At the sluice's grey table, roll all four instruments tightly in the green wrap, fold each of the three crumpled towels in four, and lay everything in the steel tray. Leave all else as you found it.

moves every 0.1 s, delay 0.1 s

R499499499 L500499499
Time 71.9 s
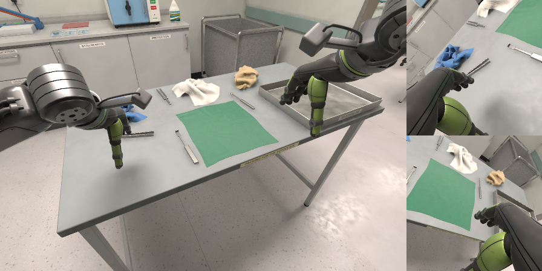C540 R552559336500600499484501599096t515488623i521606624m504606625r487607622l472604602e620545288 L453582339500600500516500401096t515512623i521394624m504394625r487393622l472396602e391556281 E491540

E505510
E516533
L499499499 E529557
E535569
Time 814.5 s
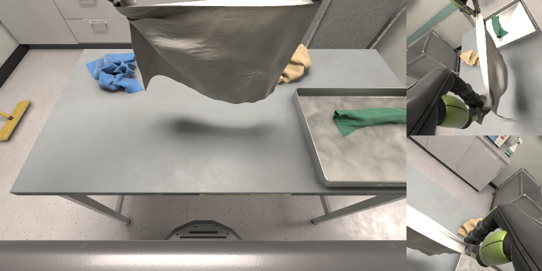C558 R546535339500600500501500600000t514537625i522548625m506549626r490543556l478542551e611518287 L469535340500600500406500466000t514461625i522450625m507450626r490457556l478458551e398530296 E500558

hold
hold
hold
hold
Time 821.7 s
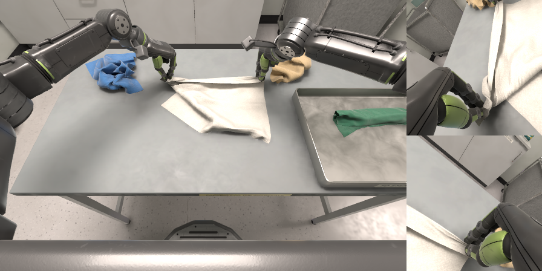C558 R550616381499600499500501600000t514537625i522548625m506549626r490543556l478542551e604554301 L472616382500600499418500443000t515461625i522450625m507450626r490457556l478458551e411564306 E500558

R500499500
hold
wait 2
Rt504524490i499491496m499490493r500500501l501499501 Lt503476489i499508496m498511493r500501501l500500501
Rt502504497i502508501m501507498r500499502l500499501 Lt501496497i502493500m499494498r500501502l501501503
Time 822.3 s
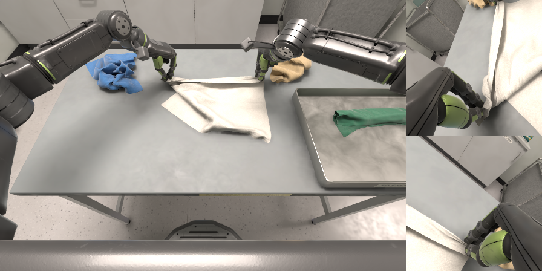C558 R550616381500600500500500600000t514537625i522548625m506549626r490543556l478542551e604554302 L472616382500600500418500443000t515461625i522450625m507450626r490457556l478458551e412565306 E500558

Rt501485500i502522501m501519500r500498505l501497505 Lt500516500i502480501m500478500r500502505l501502507
Rt500479501i500523501m501523501r500498508l501498507 Lt500522500i501477500m500481499r500502509l500502505
Rt500479501i500518499m501521500 Lt500523501i500480500m500480500l500501503
Rt500490500i499510499m501511500r500500504 Lt500511500i500491500m500491500l500500502
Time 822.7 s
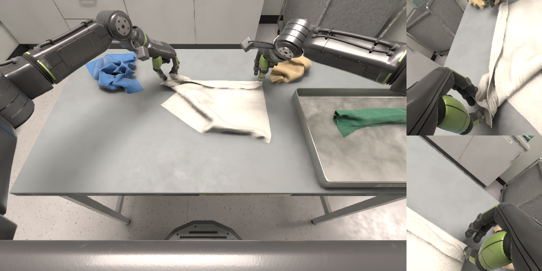C558 R550616381500600500500500600022t515528624i525565626m506565625r490540561l479539556e604554302 L472616382500600500418500443023t515471624i524434626m507433626r490459561l479460556e412565306 E500558

Rr500500502l500500502 Li500497500m500496500r500500502
Rl500500501 L500499499
Ll500500501
hold
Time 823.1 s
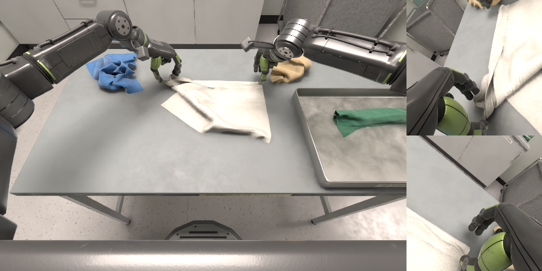C558 R550616381500600500500500600043t515518624i524575625m507576625r490540566l479539560e604554302 L472616382500600500418500443042t515482624i524425625m506425625r490460566l478460559e412565306 E500558

hold
Ll501500501
L500498499
R500497499 L500497499
R500496499 L500495499
R500494499 L500494499
R499492499 L500493499
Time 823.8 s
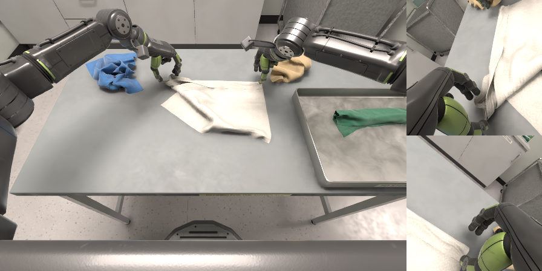C558 R550615381500600500500500600043t515518624i524575625m507576625r490540566l479539560e604554301 L472615382500600500418500443042t515482624i524425625m506425625r490460566l479461560e412564306 E500558

R499490499 L500490499
R500487498 L499486499
R500484498 L499484499
R500487499 L500488498
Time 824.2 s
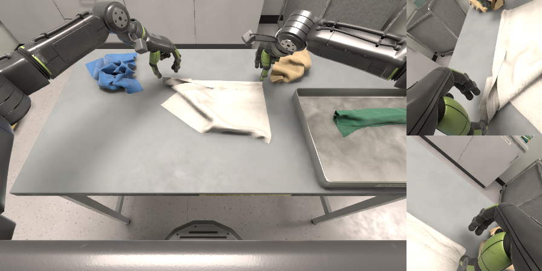C558 R550611381500600500500500600043t515518624i524575625m507576625r490540566l479539560e604552301 L472611382500600500418500443042t515482624i524425625m506425625r490460566l479461560e411563307 E500558

hold
R500498499 L500498499
hold
hold
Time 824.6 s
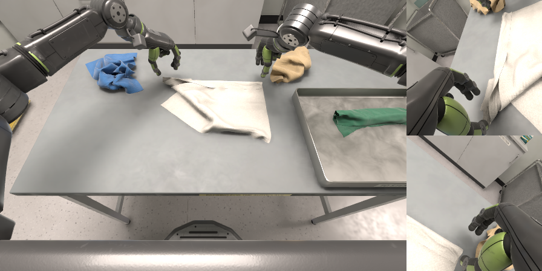C558 R550609381500600500500500600043t515518624i524575625m507576625r490540566l479539560e604551301 L472608382500600500418500443042t515482624i524425625m506425625r490460566l479461560e411562307 E500558

hold
R500498495 L500499497500499500500
R499498491 L500498495500498500500
R499496484 L500497492500497500500
R498495476e511495492 L501496489500495500500
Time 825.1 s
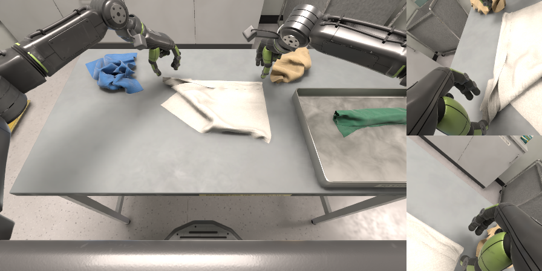C558 R550608380500600500500500600043t515518624i524575625m507576625r490540566l479539560e605551300 L472608382500600500419500442042t515482624i524425625m506425625r490460566l479461560e410561306 E500558

R497494470 L502496486500494500500
R498495467 L501495485500493500500
R497496466 L501496485500493500500
R497497465 L502498485500494500500e490494494
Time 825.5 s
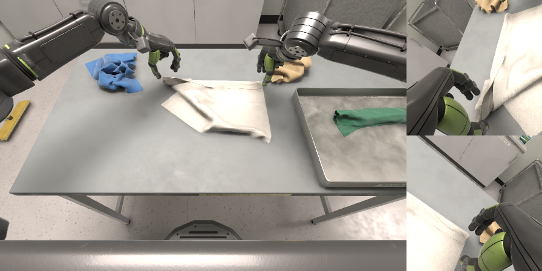C558 R549606368500600501500499600043t515518624i524575625m507576625r490540566l479539560e611549296 L473607376500600500424500435042t515482624i524425625m506425625r490460566l479461560e406560304 E500558

R497499465 L502500485500494500500
R498502466499499500500 L501502485500495500500
R498506466499498500500e510501489 L501505485500496500500
R498508465500498500500e509500489 L501506486500496500500
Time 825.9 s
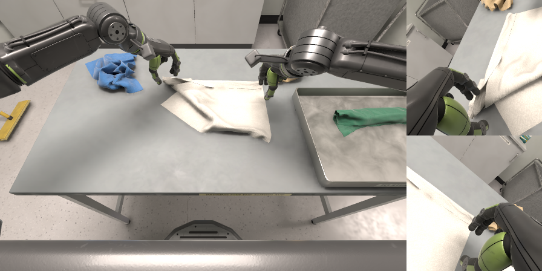C558 R548606353500600500499500600043t515518624i524575625m507576625r490540566l479539560e616550291 L474607370500600500430500428042t515482624i524425625m506425625r490460566l479461560e401558301 E500558

R498508466500498500500 L502506486500496500500
R499508467 L501506486500497500500
R498507471499498500500 L501505487500497500500
R498506475 L501504489
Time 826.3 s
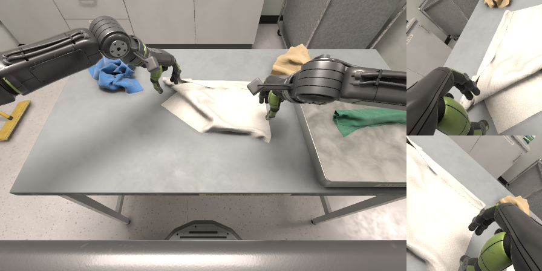C558 R547609340500600500497500600043t515518624i524575625m507576625r490540566l479539560e620551286 L474610365500600500434500425042t515482624i524425625m506425625r490460566l479461560e399560299 E500558

R499505482500499500500 L500504493500498500500
R499503488 L500502495
L500500497
hold
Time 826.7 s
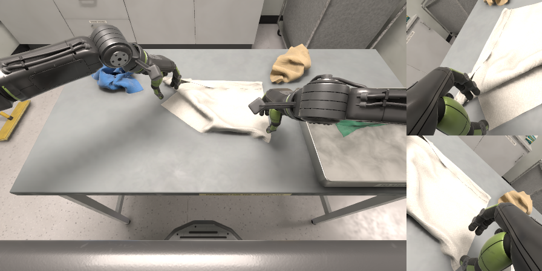C558 R547612330500600500495500600043t515518624i524575625m507576625r490540566l479539560e622553284 L474612362500600500437500422042t515482624i524425625m506425625r490460566l479461560e397561298 E500558

R500499499
hold
R500499499 L500499499
R501501500 L500501500
R502503500501501500500 L501503501
R503507501501502500500 L502507501500501499500
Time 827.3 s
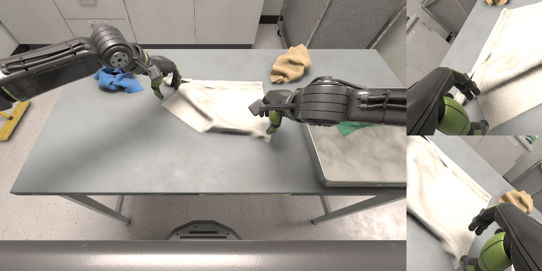C558 R547613330500600500495500600043t515518624i524575625m507576625r490540566l479539560e622553283 L474612362500600500437500422042t515482624i524425625m506425625r490460566l479461560e397561298 E500558

R505510502501502500500 L502510502501502499500
R505512502501502500500 L502512503501502499500
R504512501501503500500 L502511502501502499500
R502510501 L501509501
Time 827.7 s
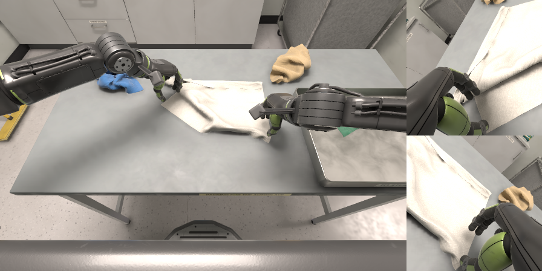C558 R549617331500600501498499600043t515518624i524575625m507576625r490540566l479539560e623555282 L475617363501600501435501424042t515482624i524425625m506425625r490460566l479461560e399563298 E500558

R501509500501501500500 L500508500
R500507500 L500506500501500500500
R500505499 L500505500
R500503499 L500503499
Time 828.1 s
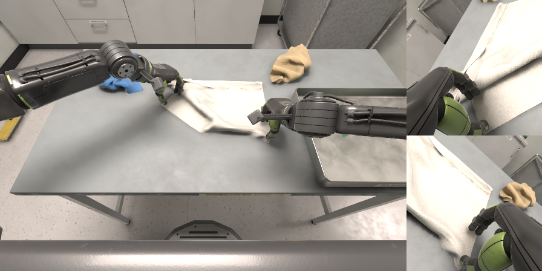C558 R550621332500600503500497600043t515518624i524575625m507576625r490540566l479539560e622558282 L476621363502600502434502425042t515482624i524425625m506425625r490460566l479461560e399565298 E500558

R500502500 L500501499
R500502499 L500502499
R500503499e498499502 L500503499
R500503499 L500503499
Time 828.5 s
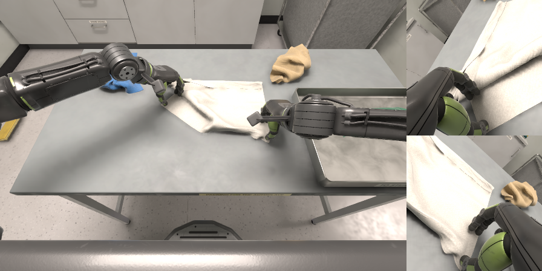C558 R550623332500600503500497600043t515518624i524575625m507576625r490540566l479539560e622559283 L476622364502600502434503425042t515482624i524425625m506425625r490460566l479461560e399566298 E500558

R499502499 L499502499
Rt500501500
hold
hold
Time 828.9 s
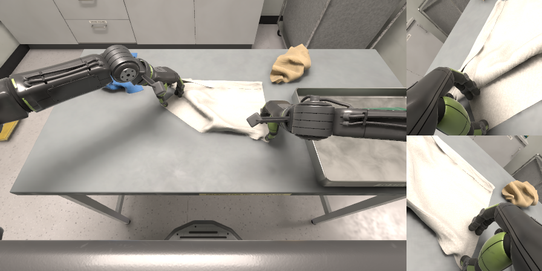C558 R550624332499600502500498600043t515518624i524575625m507576625r490540566l479539560e622558283 L476623364502600502434503425042t515482624i524425625m506425625r490460566l479461560e399567299 E500558

Rt500504500i500496500m500495500 Lt500495500i500505500m500505500
hold
Ri500496500m500495500 Li500505500m500505500
Rt501504500i500496500m500495500 L500501500t500496500i500505500m500505500
Ri500496500m500495500 Lt500496500i500505500m500505500
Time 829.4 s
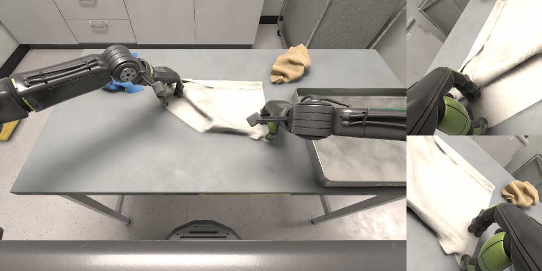C558 R550624332499600502500498600036t514520624i524572625m507571625r490540566l479539560e622558283 L476623364501600502434502425034t515478624i524429625m506430625r490460566l479461560e400567299 E500558

Rt501499500i500496500m500495500 Lt500496500i500505500m500505500
Ri500496500m500495500 Lt500495500i500505500m500505500
Ri500496500m500495500 Lt500495500i500505500m500505500
R500502499i500496501m500494500 Lt500495500i500506500m500505500
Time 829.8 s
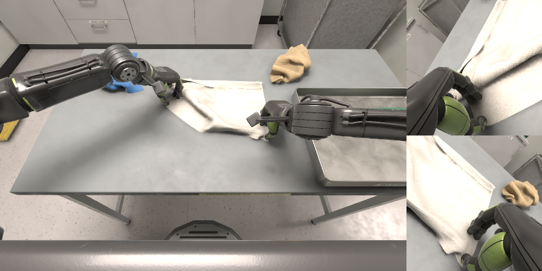C558 R550624332500600502500498600030t515521624i524567625m507565625r490540566l479539560e622558283 L476623364501600502434502425024t515475625i524435626m506436625r490460566l479461560e400567299 E500558

Ri500496500m500494500 Lt500495500i500506500m500505500
Ri500495500m500494500 Lt500495500i500506500m500505500
Ri500494500m500494500 Lt500495500i500506500m500505500
Ri500495500m500494500 Lt500495500i500506500m500505500
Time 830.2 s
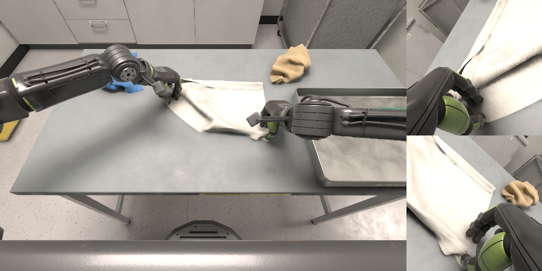C558 R550624332499600503500497600025t515520624i524562625m507558626r490540566l479539560e622558283 L476623364501600502434503425012t515470625i524442626m506442625r490460566l479461560e400567299 E500558

Ri500494500m500494500 Lt500495500i500506500m500505500
Ri500494500m500494500 Lt500494500i500506499m500505500
Ri500494500m500494500 Lt500494500i500506499m500505500
Ri500493499 Lt500494500m500505500
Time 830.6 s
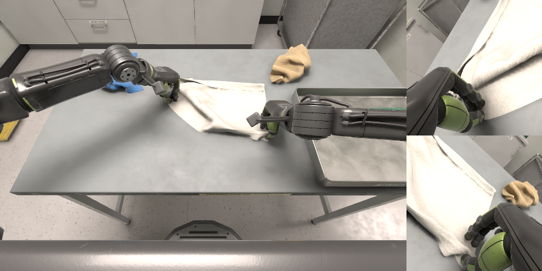C558 R550624332500600503500497600017t515520624i524555626m507550626r490540566l479539560e622558283 L476623364502600502434503425000t515464625i524449626m506448626r490460566l479461560e400567299 E500558

Rt500502501m500499500 Lt500494500m500504500
Rt501513498i498494497m499495497r500500499l500500499 Lt501493500
Rt502524495i497491496m498491495r500500497l501500497 Lt501492499
Rt503531490i496488494m498488492 Lt501491497i499503499m499505498
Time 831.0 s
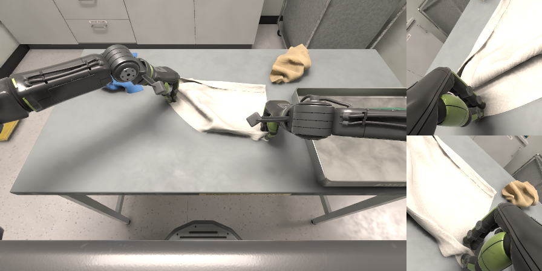C558 R550624332499600503500497600009t515523624i523547625m507546625r490540566l478539559e622558283 L476623364502600502434503425000t514460626i524453625m507452626r490460566l479461560e400567299 E500558

Rm498491494r500500497 Lt502478492i497508497m499510495r500500497l500500498
Rt502524491i497490495r500500497l501500497 Lt503469486i495512494m498514491
Ri497489495 Lt504467485i494513494m497514491r500500497l501500497
Rt502524491r500500497 Lr500500497
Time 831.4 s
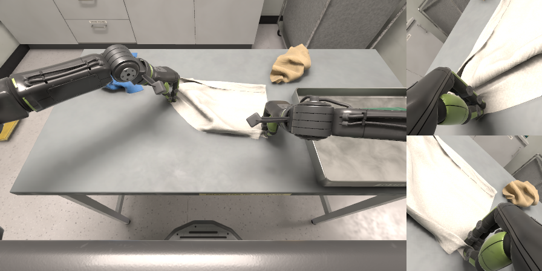C558 R550624332499600503500497600000t515531623i522545623m506543623r490540562l479539556e622558283 L476623364502600502434503425000t516458625i524453625m508453626r490460564l479460558e400567299 E500558

Rr500501497l500500498 Lr500500497l501500498
Rt503525491l500500498 Lt503470486r500500497l500500498
Rr500501498l500501498 Lr500500497l500500498
Rr500501498 Ll500500498
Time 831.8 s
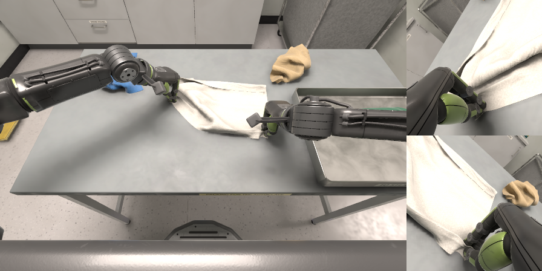C558 R550624332500600503500497600000t516531623i523544623m506543623r490541558l479539553e622558283 L476623364502600502434503425000t516455625i525454624m507453625r490460561l479460555e400567299 E500558

Rt502526491l500501499 Lr500499497l500499498
Rr500501499l500501499 Ll500499498
Ll500499498
Rr499501499l500501499 Lr499499498
Rr499501499 Ll500499499
Lr499499499
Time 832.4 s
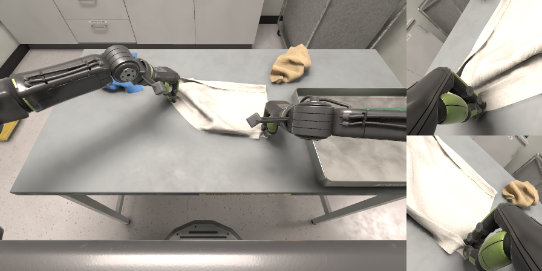C558 R550624332499600503500497600000t516532623i523544624m506544624r490542556l478541551e622558283 L476623364502600502434503425000t516455625i525454624m507453625r490459556l478459551e400567299 E500558

Lr500498499
Rr500501500
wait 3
R500498499 L499497499
R500494499 L499494499
R500491499 L500491499
R500490499 L500490498
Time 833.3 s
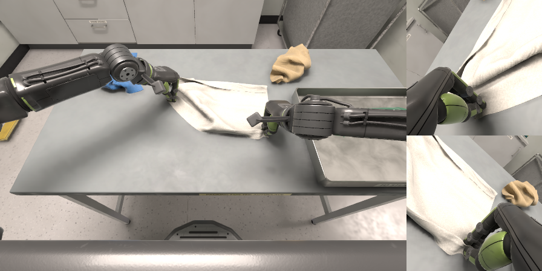C558 R550623332500600502500498600000t516532623i523544624m506544624r490543556l478542551e622558283 L476623364501600502434503425000t516455625i526454624m507453625r490457556l478458551e399566298 E500558

R500491499 L500490498
R500491499 L500491499
R500491499 L500491500
R500491499 L499492500
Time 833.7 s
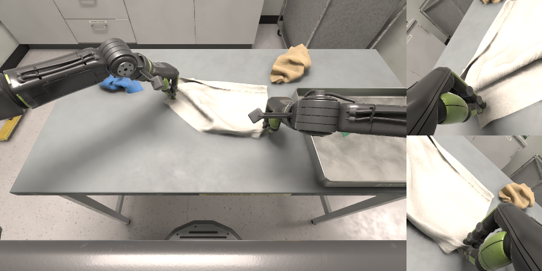C558 R550619332500600503500497600000t516532623i523544624m506544624r490543556l478542551e623556282 L476619363502600502434503425000t516455625i526454624m507453625r490457556l478458551e399565298 E500558

L499495499
R499498499 Lt499501500i498499501m500498500
L500499499t499502500i498496501m500496500r500502504l501501503
Lt499501499r500502507l501502505
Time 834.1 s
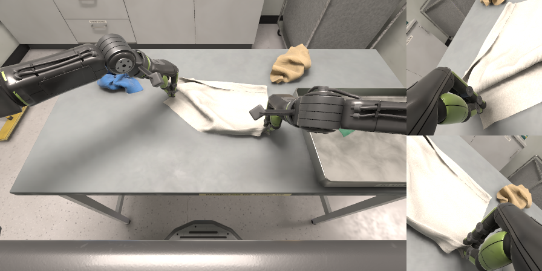C558 R550617332500600503500497600000t516532623i523544624m506544624r490543556l478542551e623556282 L476617363502600502434503425000t516456625i526453625m507453626r490457556l478458551e399564298 E500558

Lr500502507l501502506
Lt500492497i499504498m499503498r500500503l500501502
Lt500493498i499504499r500500497l500500498
R499499499 Lt500495498i499502499m500501499r500500497
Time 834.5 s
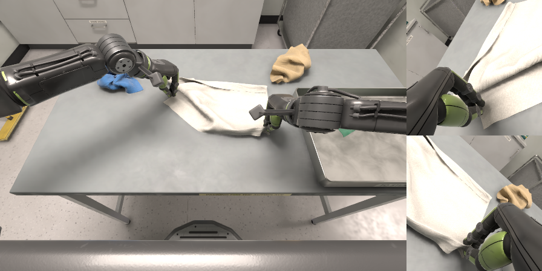C558 R550617332500600503500497600000t516532623i523544624m506544624r490543556l478542551e623556282 L476617364502600502434503425000t515457624i524449625m506450625r490459563l479461557e399564298 E500558

Lt500496499r500500499l500499499
Lt500497499r500500501l500500501
Lr500500502
Lt501496498i500502499m499501500r500500501
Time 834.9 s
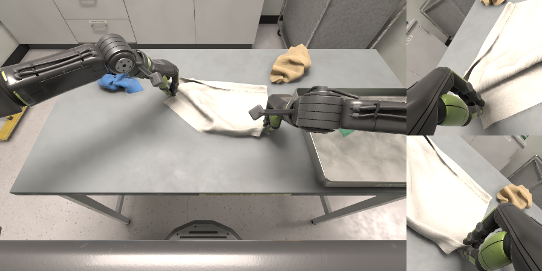C558 R549617332500600503500497600000t516532623i523544624m506544624r490543556l478542551e623556283 L476617364502600502434503425000t515457624i524449625m506450625r490459561l478460555e399564298 E500558

Ll501500500
hold
L501500500t500503500i500496501m500495501r500500501l501500501
L502501502t500517501i502485502m501483501r500500502l500500502
L503502503t500527501i502475501m500478501
L503502502t500525500i500480500m500477500r500500502l500500502
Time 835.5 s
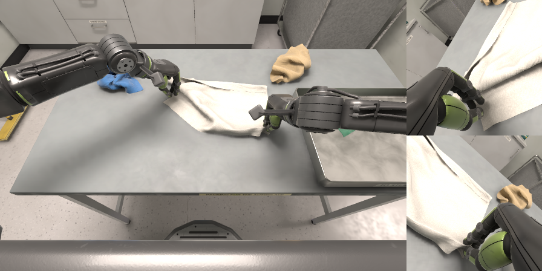C558 R549617332500600503500497600000t516532623i523544624m506544624r490543556l478542551e623556283 L476618364502600502434503425010t515465625i525440627m506440626r490459563l479460557e399564299 E500558

L502502502i498486498r500500502l500500502
L502502503t500505500i498494499
L503502503m501498499r500500502
L503502502
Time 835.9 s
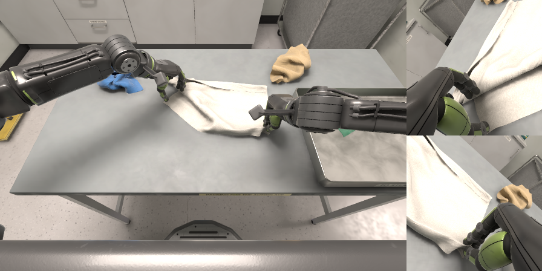C558 R549617332500600503500497600000t516532623i523544624m506544624r490543556l478542551e623556283 L478619366502600502434503425048t515485624i524422625m506422626r490459565l478460559e401565300 E500558

L501501501l501501501
hold
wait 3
L500499499
L500502499
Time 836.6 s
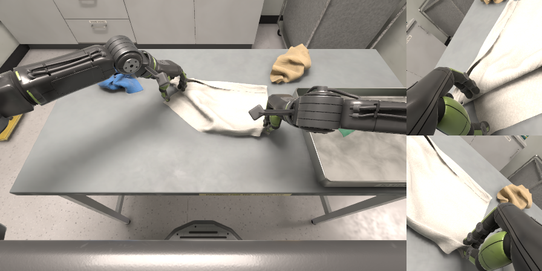C558 R549617332500600503500497600000t516532623i523544624m506544624r490543556l478542551e623556282 L478620366502600502434503425048t515484625i524422626m507422625r490459566l479461560e402566301 E500558

L500506499
L500507499e501499501
L500506499e501499501
L500504500
